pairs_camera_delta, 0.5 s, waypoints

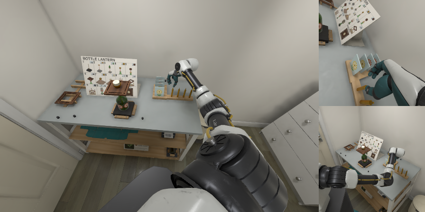R 95 -165 845, -5 66 75, -63 -60 49, 28, tips 15 26 125, 23 68 126, 6 68 125, -10 40 66, -22 39 60. Base. Head -41 46. Camera 1400, 4 -65 -75

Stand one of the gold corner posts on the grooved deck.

position x=+16 y=+2 z=+12 rotation rx=+0.3 ry=-0.4 rz=-0.6 grip=+1 thumb thumb_x=+0 thumb_y=+1 thumb_z=-1 index index_x=+0 index_y=+1 index_z=+0 middle middle_x=+0 middle_y=+1 middle_z=+0 ring ring_x=+0 ring_y=+0 ring_z=-1 little little_x=+1 little_y=+0 little_z=-1 | base forward=+0 left=+0 turn_left=+0.0
